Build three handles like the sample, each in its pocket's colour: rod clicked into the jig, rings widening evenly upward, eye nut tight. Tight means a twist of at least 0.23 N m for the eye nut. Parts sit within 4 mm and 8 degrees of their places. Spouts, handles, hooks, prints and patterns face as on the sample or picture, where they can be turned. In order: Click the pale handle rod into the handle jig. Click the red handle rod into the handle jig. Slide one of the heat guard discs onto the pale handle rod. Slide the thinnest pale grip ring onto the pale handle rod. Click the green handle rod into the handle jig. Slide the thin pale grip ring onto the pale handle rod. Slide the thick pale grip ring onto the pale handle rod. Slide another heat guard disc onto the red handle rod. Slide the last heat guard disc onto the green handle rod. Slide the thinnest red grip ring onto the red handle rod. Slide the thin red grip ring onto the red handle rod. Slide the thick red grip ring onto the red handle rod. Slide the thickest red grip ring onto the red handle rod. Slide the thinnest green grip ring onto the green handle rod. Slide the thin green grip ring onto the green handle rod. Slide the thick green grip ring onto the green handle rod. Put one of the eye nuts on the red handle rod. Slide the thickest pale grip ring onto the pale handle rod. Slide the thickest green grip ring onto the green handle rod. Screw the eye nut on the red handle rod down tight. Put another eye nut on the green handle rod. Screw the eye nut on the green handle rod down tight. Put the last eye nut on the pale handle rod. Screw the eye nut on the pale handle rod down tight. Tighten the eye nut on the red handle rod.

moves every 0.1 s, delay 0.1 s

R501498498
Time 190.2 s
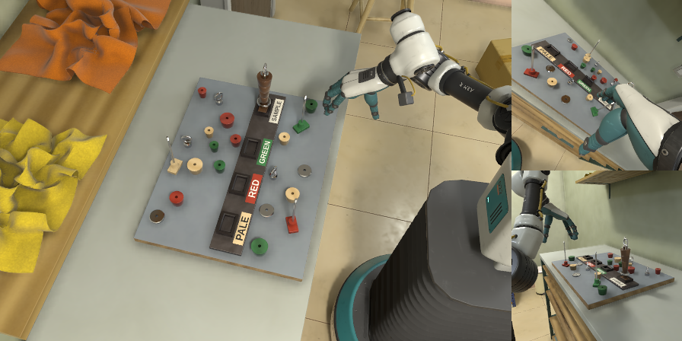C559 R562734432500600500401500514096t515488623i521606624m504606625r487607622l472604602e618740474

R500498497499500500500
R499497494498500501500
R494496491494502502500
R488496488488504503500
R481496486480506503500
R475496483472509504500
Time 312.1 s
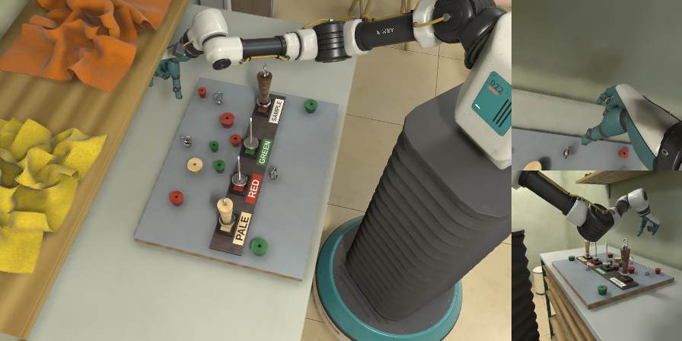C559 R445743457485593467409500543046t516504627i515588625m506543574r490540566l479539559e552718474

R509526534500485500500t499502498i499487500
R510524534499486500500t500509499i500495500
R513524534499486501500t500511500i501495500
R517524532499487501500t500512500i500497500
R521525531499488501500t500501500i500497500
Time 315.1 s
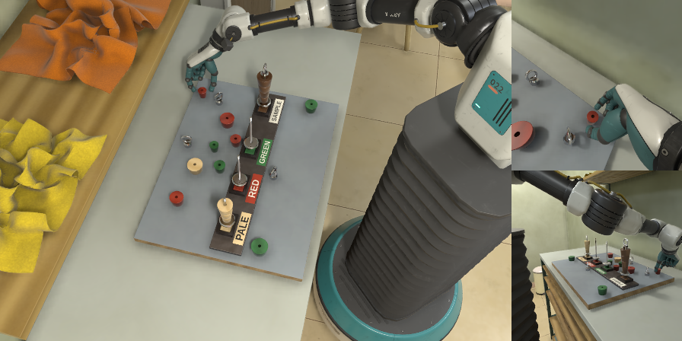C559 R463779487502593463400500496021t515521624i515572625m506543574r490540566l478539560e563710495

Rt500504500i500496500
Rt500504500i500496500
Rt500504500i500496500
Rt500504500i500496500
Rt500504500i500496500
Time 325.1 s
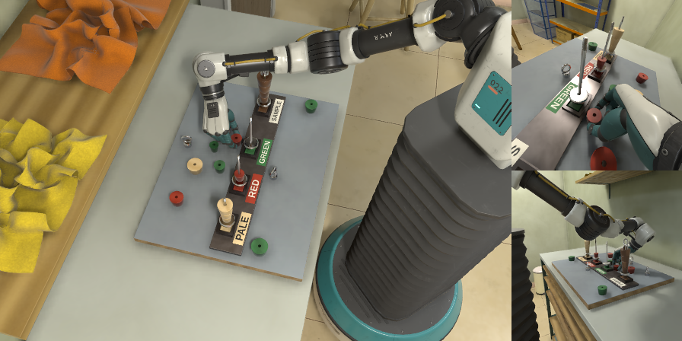C559 R489781443538593495486501401013t515526624i515566625m507544565r491541558l479540553e549719466

R501477497500503500500
R501466494500506501500t500509498m500501499r500502499l500501499
R501456488500509501500
R502451481500513500500
R504451473500515499500
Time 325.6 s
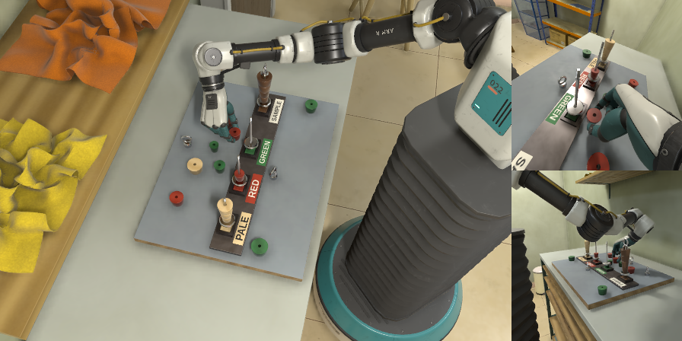C559 R488768440536593493479501402014t515526624i515566625m507545563r490543556l478541551e553718475

R506453467500517499500
R508455462499517500500
R510459460499515500500
R510464458499514500500
R508468456500513499500
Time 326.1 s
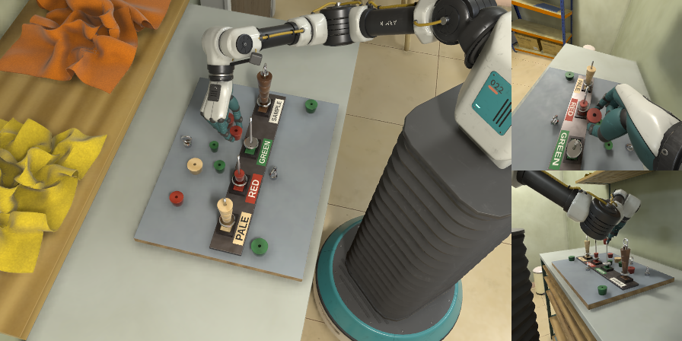C559 R491746424533593483454501411014t515526624i515566625m507545563r490543556l478541551e557714485

R505477462500511500500
R502490473499508500500
R501499486499505500500
R501501494
R501500499500501500500
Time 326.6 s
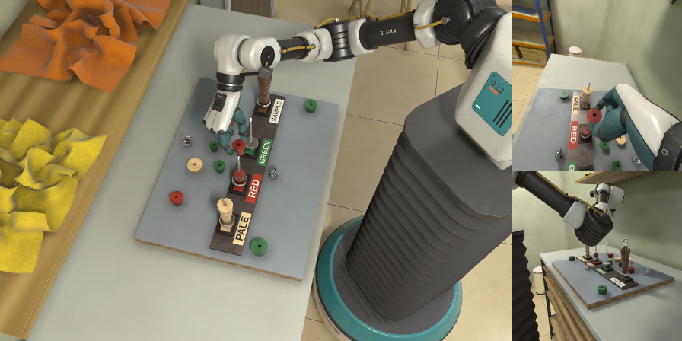C559 R493737408530593477439500420014t515526624i515566625m507545563r490543556l478541551e557721477

hold
hold
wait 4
R500499499
hold
hold
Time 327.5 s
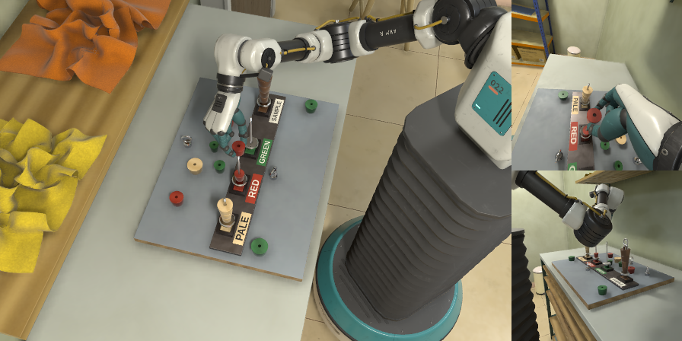C559 R493738408530593477439500421014t515526624i515566625m507545563r490543556l478541551e557721477

hold
R501502499
R501505498
R501508498
R500508499
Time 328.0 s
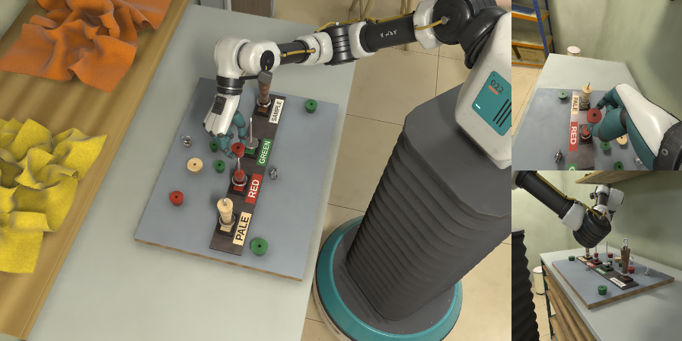C559 R493740407530593477439500421014t515526624i515566625m507545563r490543556l478541551e557722476

R501509500
R501512500
R501519499
R501527499
R501534499
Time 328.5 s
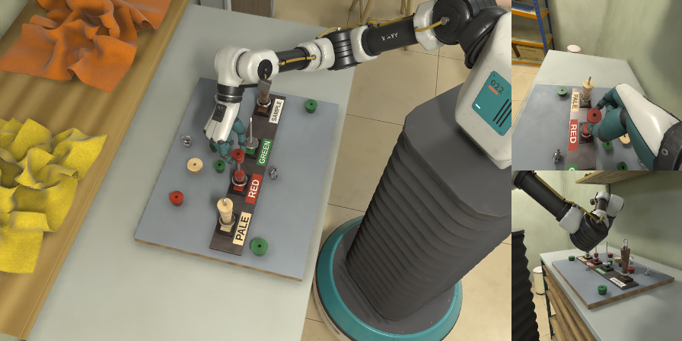C559 R493748407530592477439500421014t515526624i515566625m507545563r490543556l478541551e559725474

R501537499t500507498i501493498
R502531499t500502500i500498500
R501520500t500499500i500501500
R501508500t500497500i500503500
Rt500495500i500505500
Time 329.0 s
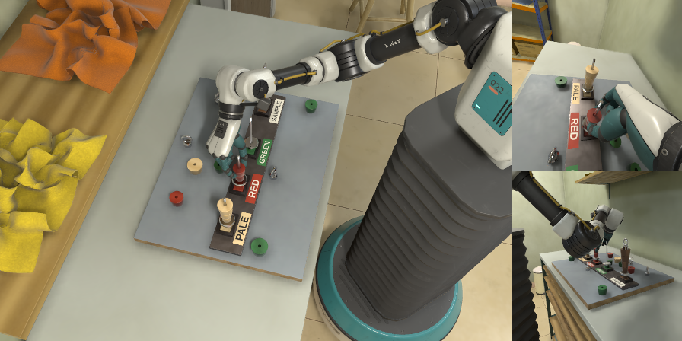C559 R493762407530592477439500421016t514525624i515567626m507545563r490543556l478541551e564730470

Rt500494500i500507500m500499505r500498504l500500503
Rt500497500i500505500m500498507r500499503l500499503
Ri500502500m499498507r500498506l501498506
R500498500500502500500m499500506r500499504l501499503
R497496502500505500500m500500504r500500504l500500503
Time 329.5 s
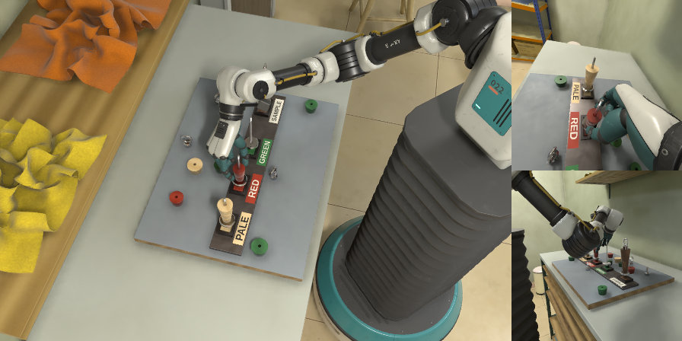C559 R493763407530593477439500421024t514520624i515574626m506543570r490541561l478540556e564731470

R492494505500509500500r500500502l500500502
R487492508499514499500m500500502r500500502
R481494507499518498500t500495500i500505500r500500502
R475496503498520498500r500500502l501500501
R468499495497520498500r500499501
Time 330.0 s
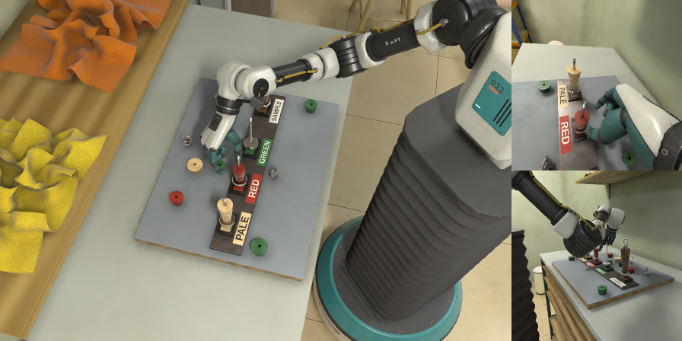C559 R486761410526592470423501436027t514517624i515577626m506543574r490541565l478540558e564729473

R461503488496520498500t501499500r500499501
R456506483495520498500l500499501
R454509482495520499500
R455512484496519499500
R459517487496519499500
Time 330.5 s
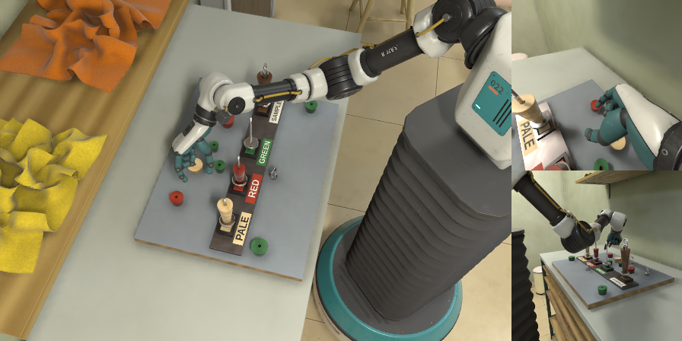C559 R464764403517588455406501466031t515515624i515579626m506543574r490540566l479539560e558731456

R468520491497516500500
R481519493497513501500
R493513495498508501500
hold
R501500499
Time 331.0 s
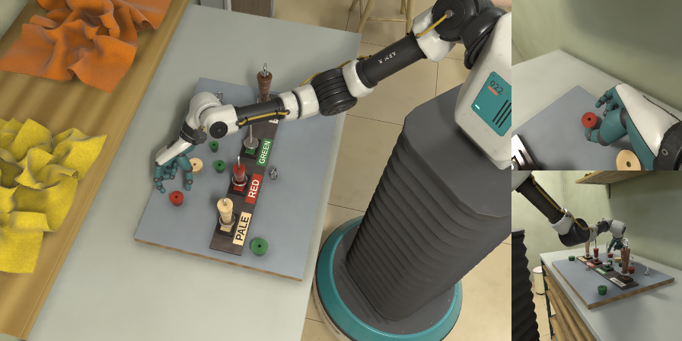C559 R452773399507585447401501487031t515515624i515579626m506543574r490540566l479539560e553729443

hold
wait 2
R501504497
R502511495
R502515494
R502515494t500505500i500494500
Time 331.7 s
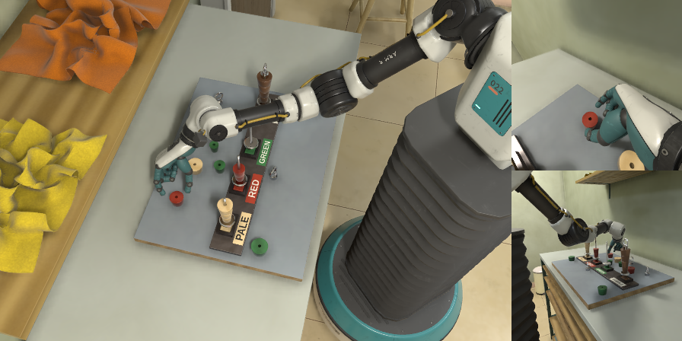C559 R452775398507585447401500488031t515515624i515579626m506543574r490540566l479539560e552729441

R502510496
R502506498t500505500i500494500
R501501500500500501500t500504500i500493500
Rt500504500i500493500
R502498500t500504500i500493500
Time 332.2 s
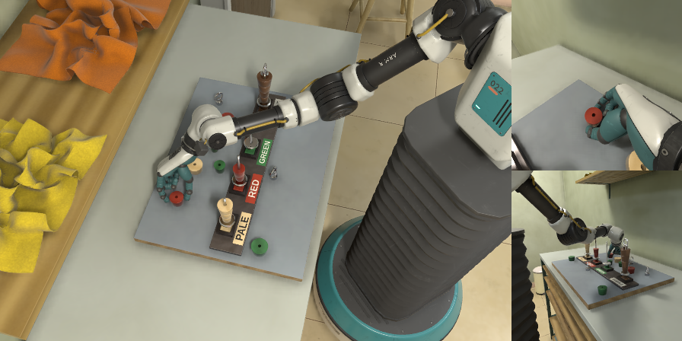C559 R452781396507585447401500488021t515521624i515571626m506543574r490540566l479539560e552728438

Rt500504500
Rt500504499i501495498l500500499
Rt500508498i501491497m500500497r500500497l501501498
Rt500509498i501490497l501500497
R502493500500499500500m500500497r500500497l501500497
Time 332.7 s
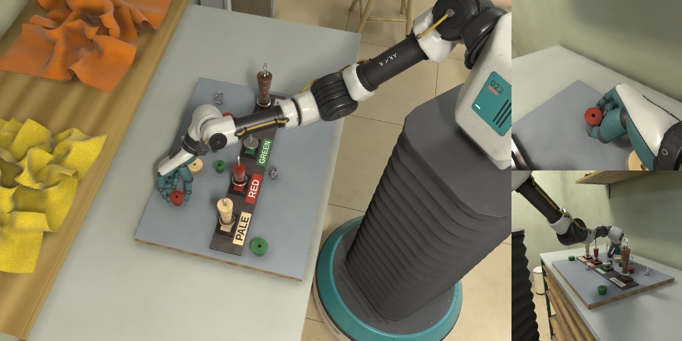C559 R452781397506585447401500488017t515522624i515567625m506543573r490540565l479539559e552728439

R504485502500496500500t501509498m500500497r500500497
R509474507500491500500m500500497r500500497l501500497
R515463511500486500500m500500497r500500497
R522453512500482500500
R527449510500481500500m500500497r500501497l500500498
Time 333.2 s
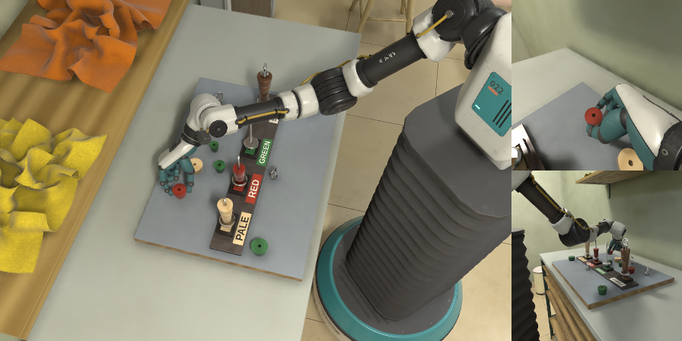C559 R455772399512585449403500477017t515523624i515566625m506543568r491540560l480539554e552729445

R531450508500480500500
R535451506500479500500m500500497l500501498
R538454505500479499500
R542458504500479499500m500501498r499501499l500501499
R545465505499479499500
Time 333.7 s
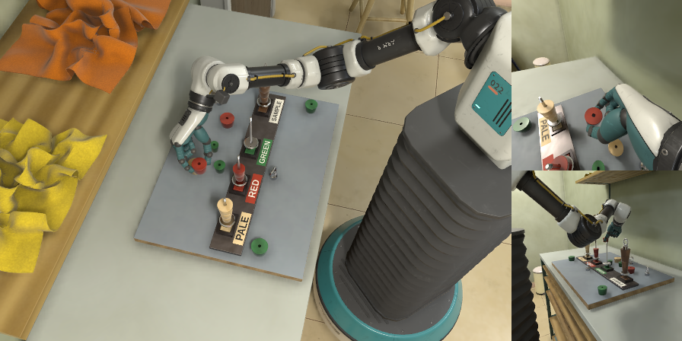C559 R471749404528585456416500446017t515523624i515566625m507544564r491541558l479540552e553725461

R547473507499480499500
R542482507500483499500m500501499r500501499l500501500
R530491505500487499500
R517497503499492500500
R507499501499496500500
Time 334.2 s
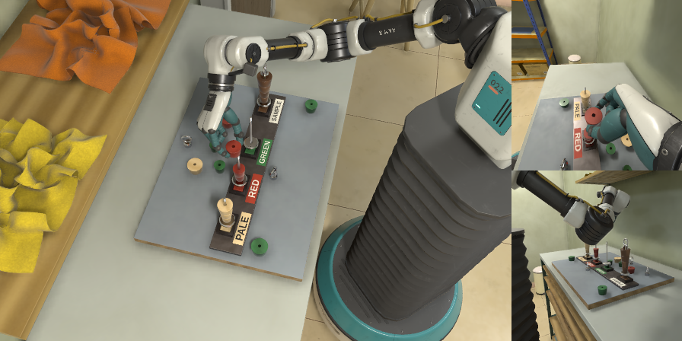C559 R491738407540585467436500423018t515523624i515566625m507545563r490542556l478541551e555719477

hold
hold
hold
hold
R501502498
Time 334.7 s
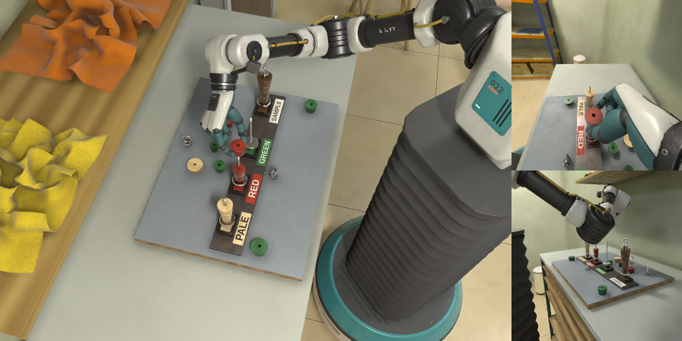C559 R493738408541585467439499421018t515523624i515566625m507545562r490542556l478541551e556719478

R500505497
R501507498
R501506499
R501507499
R501508499
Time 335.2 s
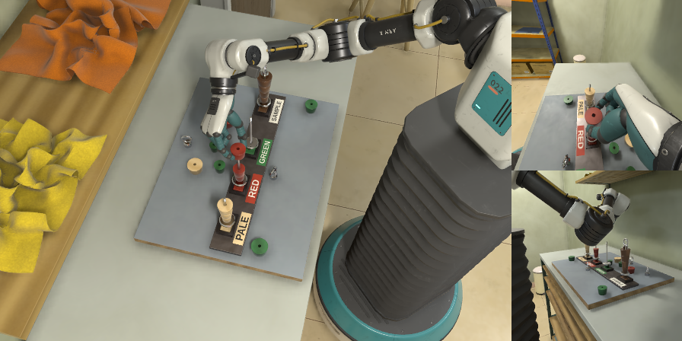C559 R493741407541585467439499421018t515523624i515566625m507545562r490542556l478541551e556720477

R501511499
R501514500
R501522500
R502527499t500507499i501494499r500501499
R502525499t500502500i500498500r500501500
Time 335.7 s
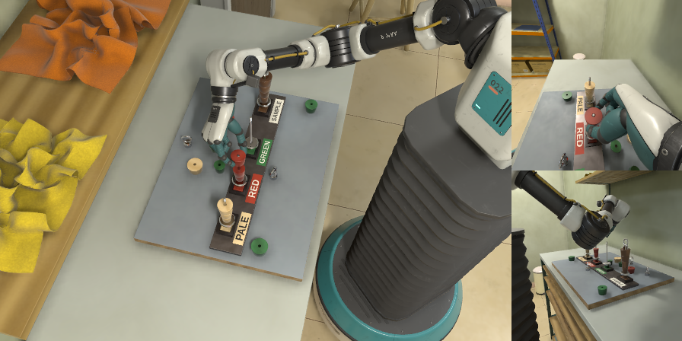C559 R493750407542585467439499421018t515523624i515566625m507545562r490542556l478541551e558723475

R501517499t500499500i500501500r500499500
R501508500t500497500i500503500r500499500
Rt500495500i500505500
R501499500t500494500i500508500m500499505r500500503l500499502
Rt500498500i500506500m500498507r500499504l500498505
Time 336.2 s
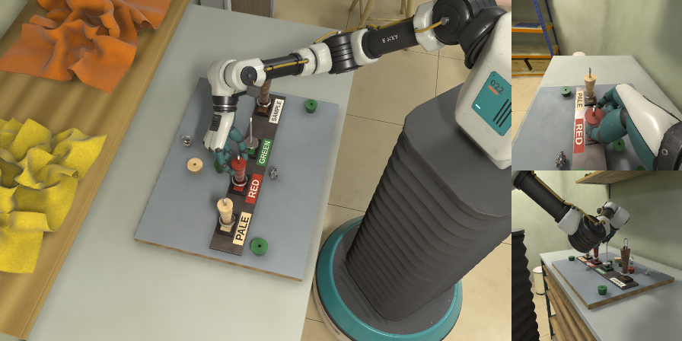C559 R493756407541585467439499421024t515519624i515571626m507545563r490542556l478541551e560726473

Rm500498507r500499507l500499504
R499498502501500500500m500500506
R494496506502501501500m500500505r500500504l501500502
R488498515502500503500t500495500i500505500
R484504525502499503500r500500502l500500502
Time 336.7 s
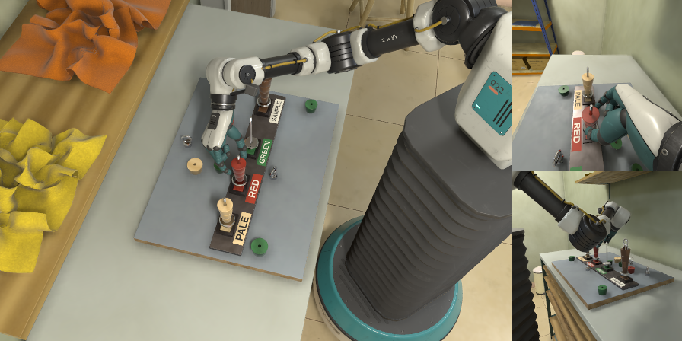C559 R491756409540586468438500421027t515517624i515576626m507543573r490541564l479540557e559726473

R483510536503498503500l500500502
R486513544503498503500
R490514549503498504500
R494514551502497503500
R496513553502497503500
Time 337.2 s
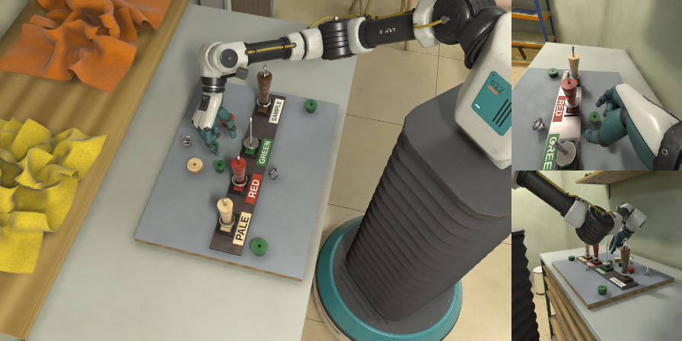C559 R483763430536589473441500419034t515513624i515581626m507543574r490541566l479539559e556719478

R497511553502497503500
R498511552503498503500
R498512549503498503500
R498512541502498503500
R499510527502498502500
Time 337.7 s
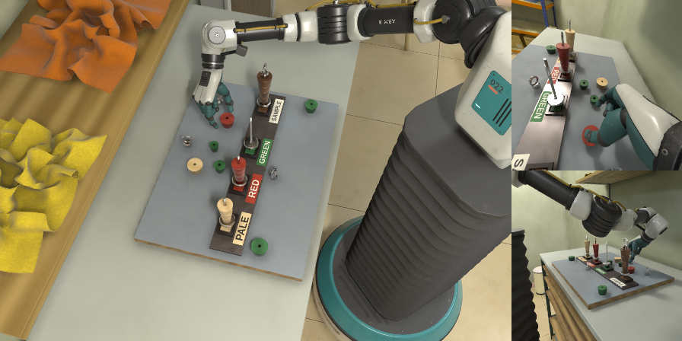C559 R480770456533592478445500417034t515513624i515581626m507543574r490541566l479539559e555712484

R500506514
R502502504
hold
R502498499
hold
hold
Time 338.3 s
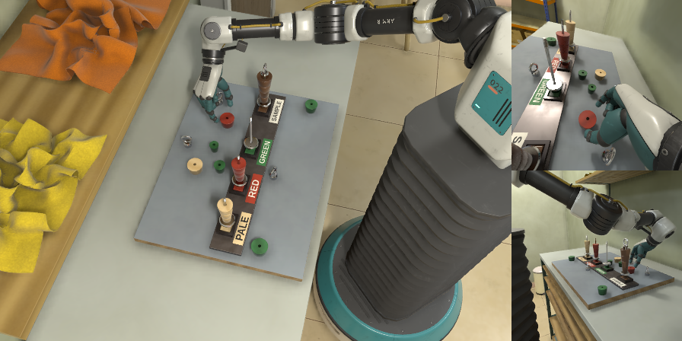C559 R480773462532592480446501416034t515513624i515581626m507543574r490541566l479539559e552711483

hold
R504504497500500501500
R507510496
R508515496500500501500
R507515497t500506500i500495500
R505511497
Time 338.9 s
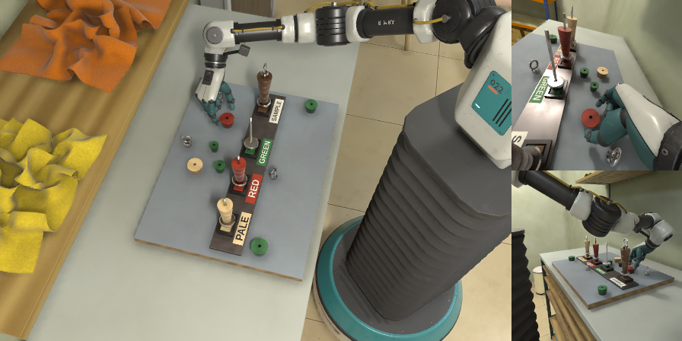C559 R481777461531593480446500416034t515513624i515581626m507543574r490541566l479539559e554713483

R503505498t500505500i500495500
R502501499t500504500i500494500
Rt500504500i500494500
Ri500494500
Rt500504500i500494500
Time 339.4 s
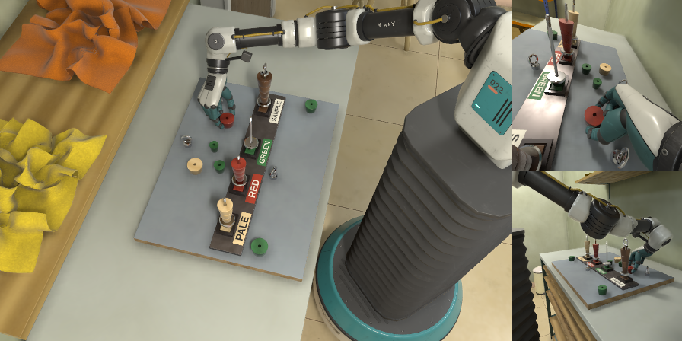C559 R482781461531593480446500416023t515520624i515572626m507543574r490541566l479539559e554714481

Rt500503499i501496499
Rt500507499i501492498m500500498r500500498l500500498
Rt500509499i501491498m500500497r500500497
R500494497500502500500t501510498m500500497l501500497
R499488493500505500500m500500497r500500497
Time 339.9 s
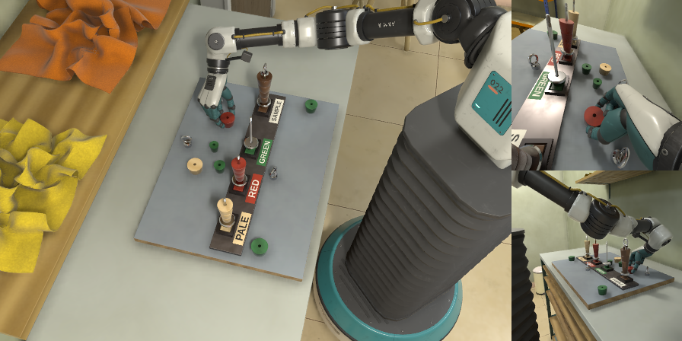C559 R482781461531593480446500416021t515521624i515570625m507543572r490541564l478540557e554714481

R496480484501509500500i501491498m500500497r500500497l501501498
R492471473501513500500m500500497l500500498
R490464463500516500500m500500497r500500497l500500498
R491461458499517501500
R493460456499517501500m500500497r500501497l500501498
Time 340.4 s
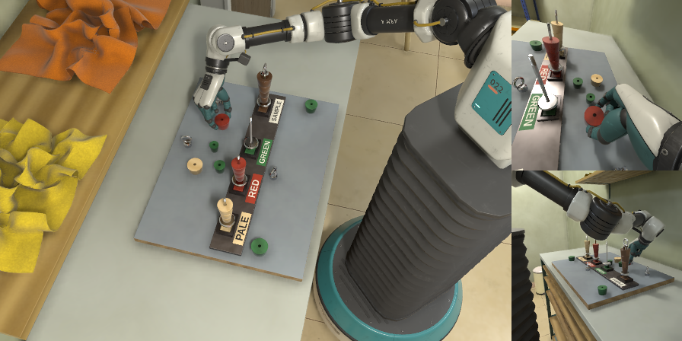C559 R479770451527593476432501427020t515521624i515570625m507543567r491540560l479540554e559714488

R496460456500517500500
R500460456500518499500
R505460455499518500500m500501498r499501498l500501499
R512462455499519500500
R520465456500520500500
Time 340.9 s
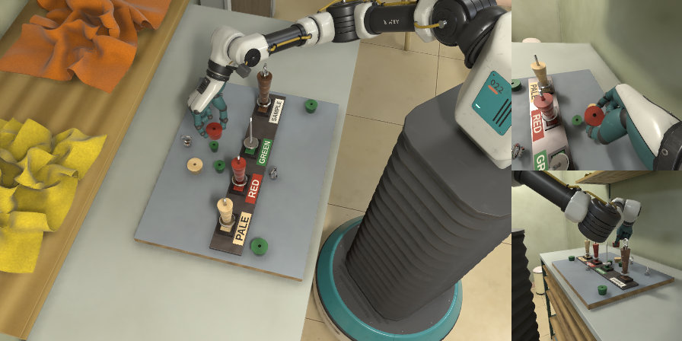C559 R477751429518593468413500450020t515521624i515570625m507544564r490542557l479541552e562715489

R527470459500520499500
R534476463500520500500
R532485473500517500500
R526493483500513500500
R515499492500507500500
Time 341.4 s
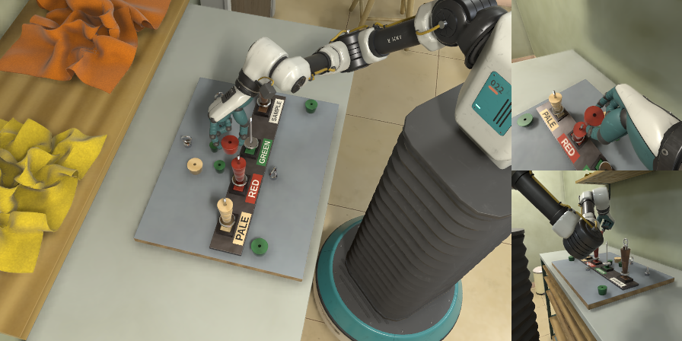C559 R490738410507593464402500481021t515521624i515570625m507544563r490542556l478542551e568731476

R507500497
R502500499
R500499499500500499500
hold
hold
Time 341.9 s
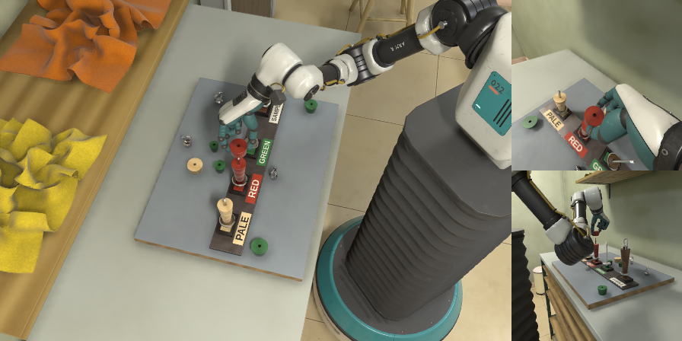C559 R494738408505593463401500488021t515521624i515570625m507544563r490542556l478542551e571735471

hold
hold
R501502498
R500505498
R500508498
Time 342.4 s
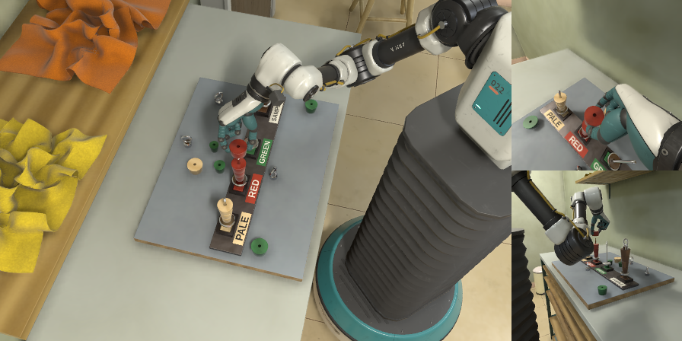C559 R494738408505593463401500488021t515521624i515570625m507544563r490542556l478542551e571735470

R500508498
R501508499
R501508499
R501511499
R501515499t500506499i501493499r500501500
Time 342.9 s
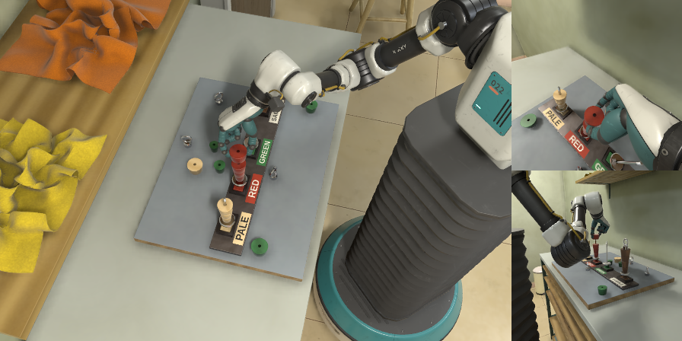C559 R493743407505593463401500488021t515521624i515570625m507544563r490542556l478542551e574737469

R501516499t500502500i500498500
R501513499t500499500i500501500r500499500
R501507499t500497500i500503500r500499500
Rt500495500i500505500
Rt500494500i500508500m500499505r500500503l500499501
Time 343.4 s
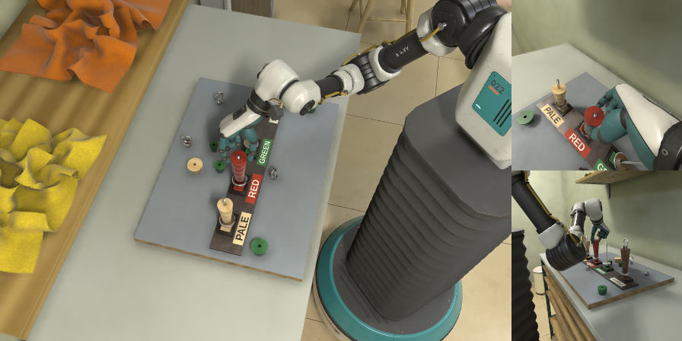C559 R493750408505593463401500488024t515519624i514573626m507544563r490542556l478542551e577739468

Rt500497500i500505500m500500506r500499504l501498505
Rm500500506r500499507l500499504
R501498500500501500500m499500506l500499502
R501497502499504500500m499500505r500500504l500500502
R500496507497508500500
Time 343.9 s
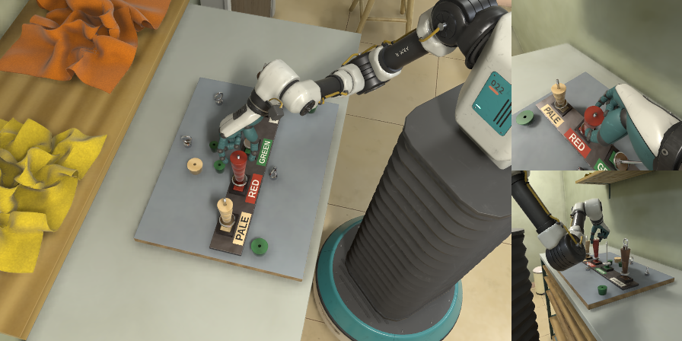C559 R493750408505593463401500489031t515515624i514578626m506544572r490540564l478540555e577739468

R500495513495512500500r500500502
R498498519492514501500t500505500i500494500m500500501l501499503
R493504525491515501500
R486512529491516501500
R481519529492517502500t501503500i501495499
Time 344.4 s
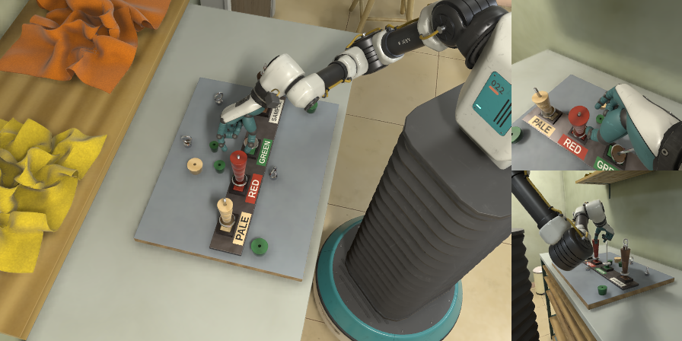C559 R491750417495588452401500511025t515519624i515574626m506544574r490540566l479539559e580734481

R479524527492517502500t500501500i500499500
R480526526493517502500
R483527527494518502500
R487527527495518503500
R491526525495518503500
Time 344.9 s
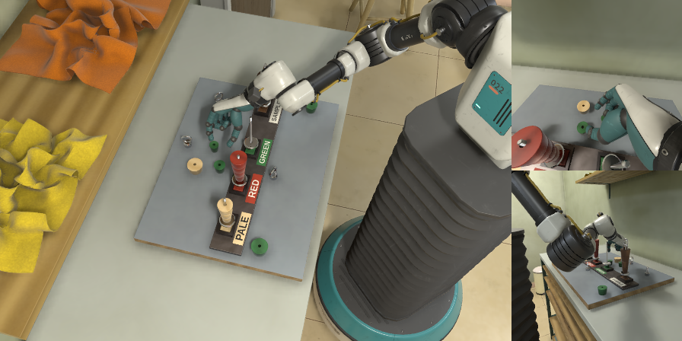C559 R480763431477581446408500540023t515520624i515573626m506544574r490540566l479539559e584732487

R495524523495517504500
R498519516495514504500
R500512509496510503500
R500505502498506502500
R500502500
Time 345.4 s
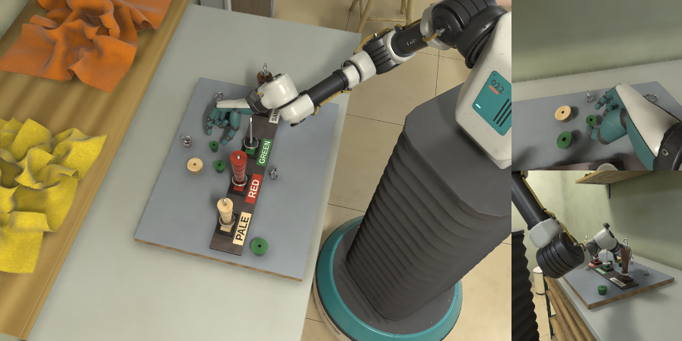C559 R477772440460575447420500560023t515520624i515573626m506544574r490540566l479539559e590736484

hold
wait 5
R500498498
hold
hold
hold
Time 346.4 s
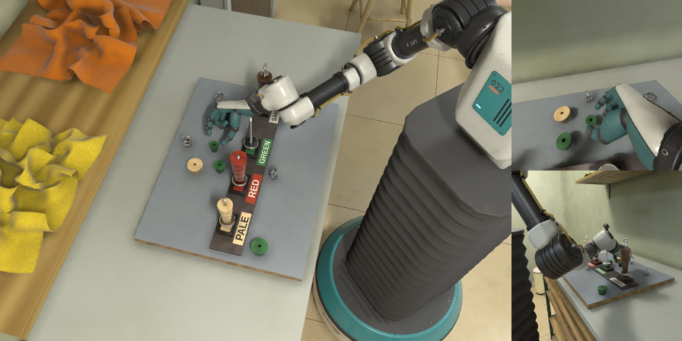C559 R477773440459574447421500561023t515520624i515573626m506544574r490540566l479539559e591736482

R498505498
R496512496499499500500
R495516494
R497516494t500504500i500494500
R498511496
R500506498t500504500i500493499
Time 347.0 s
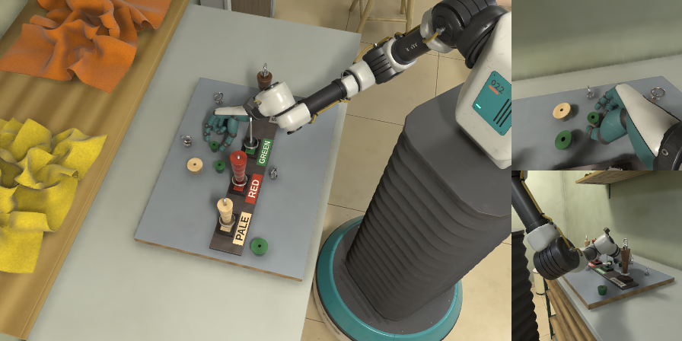C559 R475779438459574446421500561022t515521624i515572626m506544574r490540566l479539559e590739477

R500502499t500504500i500493499
Rt500504500i500494500
Rt500504500
Rt500504500i501495500
Rt500503499
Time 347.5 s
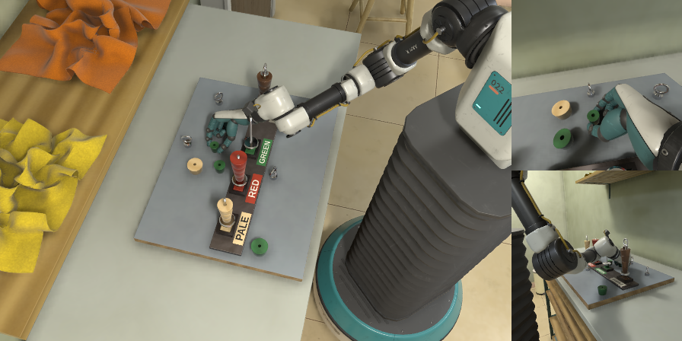C559 R475781438459574446421500561012t515527624i515563626m506544574r490540566l479539559e590740476

Rt501507498i501492497m500500497r500500497l500501498
Rt501508498l501500497
R501496500t501510498i501491497m500500497r500500497l501500497
R501492499m500500497r500500497l501500497
R501483499m500500497r500500497
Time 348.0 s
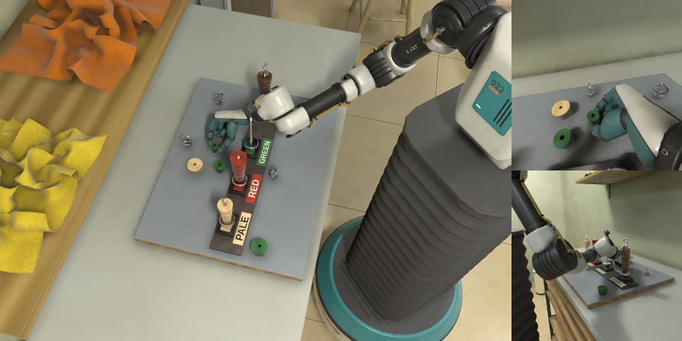C559 R475781438459574446421500561010t515527624i516561625m506544571r490540563l479539557e590740476

R502473499500501500500m500500497r500500497l500500498
R506463500m500500497r500500497l500500498
R510456500500502500500
R514451500500503500500m500500497r500501498l500501498
R519450500500504500500
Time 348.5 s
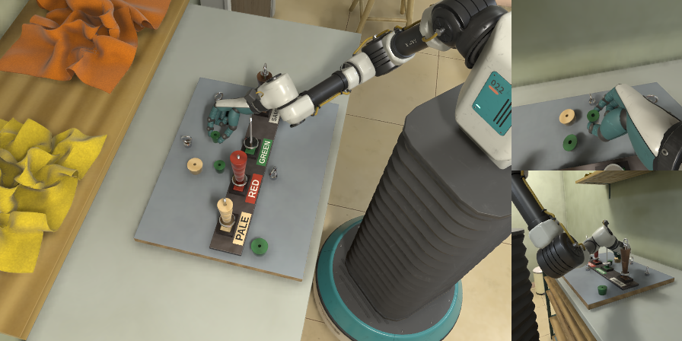C559 R477767438458574447422500562010t515528624i516561625m506544567r490540559l479539553e589735484

R524451500501505500500m500500497r500501498
R529453499500508500500
R533459497500511500500m500501498r499501499l500501499
R538467493500513500500
R536478492500512499500
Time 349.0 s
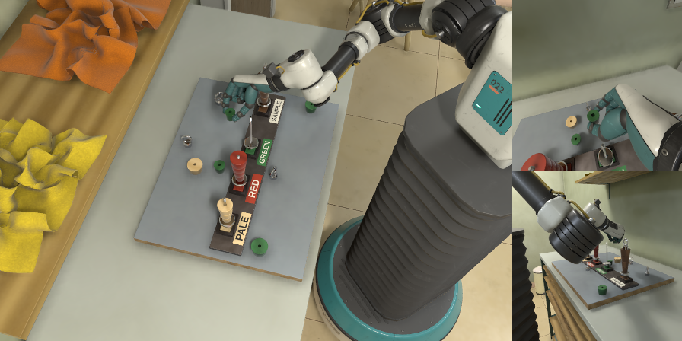C559 R490743439452574453430500571010t515528624i516561625m506545563r490541557l479541552e588722499

R528489492500508499500r500502499l500501500
R516497494500504500500
R506500496500502500500
hold
hold
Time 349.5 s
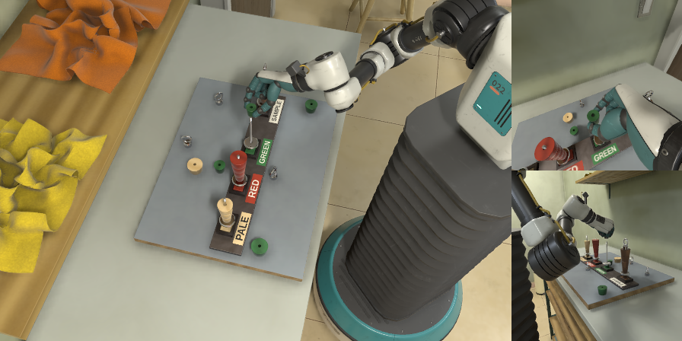C559 R501738437447574459439500579010t515528624i516561625m506545563r490543556l478542551e596734487

hold
hold
hold
hold
R500499497
R500500497
